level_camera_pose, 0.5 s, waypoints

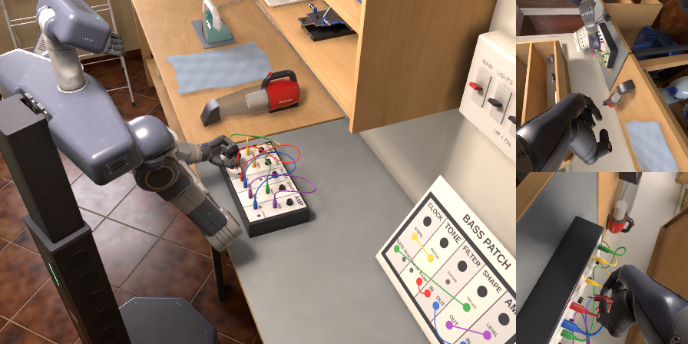R -89 1097 1258, 90 33 -27, 28 0 96, 0, tips 13 35 106, 19 55 107, 6 45 62, -10 43 56, -22 42 50. L -509 943 1692, 60 57 56, -68 1 73, 8, tips 18 -30 107, 18 -64 108, 7 -43 74, -10 -40 66, -21 -39 60. Base. Camera 2053, -2 67 74, 100 3 0
R478774564590533473528500596000t500500500i500500500m500500500r500500500l500500500 L373736673560557556432501573008t500500500i500500500m500500500r500500500l500500500 B500500500

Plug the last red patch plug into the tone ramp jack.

R478775565591533474528499596000t503510496i503489493 Lr500500499
